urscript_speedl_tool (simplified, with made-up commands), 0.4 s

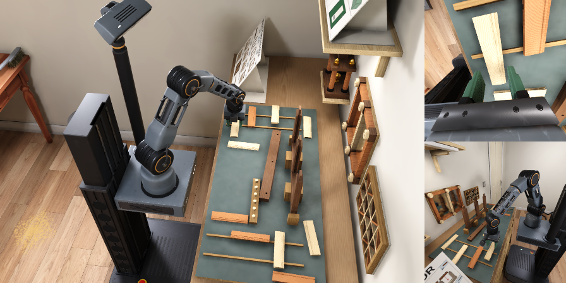R 65 1255 1337, 1 99 11, 99 0 -13, 46. Base. Camera 1322, -2 72 70, 100 3 0

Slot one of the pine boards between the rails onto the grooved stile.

speedl(in_tool([-0.005, 0.001, 0.071, 0.00, 0.00, 0.00]), a=5)
rq_move(131)
set_base([0.000, 0.000, 0.000])
